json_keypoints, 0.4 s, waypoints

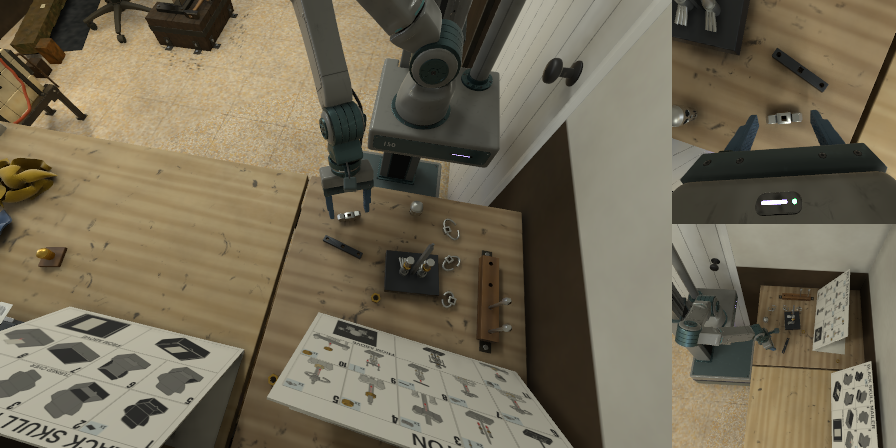R 421 -135 864, 31 14 -94, 40 -92 0, 75. Base. Camera 760 -78 1526, -40 -11 -91, -21 98 -2
{"arm": {"points": [383.9, -151.3, 977.2, 402.4, -91.6, 864.3, 440.4, -178.4, 864.4]}, "base": [0.0, 0.0, 0.000]}

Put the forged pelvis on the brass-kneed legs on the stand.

{"arm": {"points": [384.2, -150.2, 957.4, 402.6, -90.6, 844.5, 440.5, -177.5, 844.6]}, "base": [-0.5, 0.0, 0.000]}
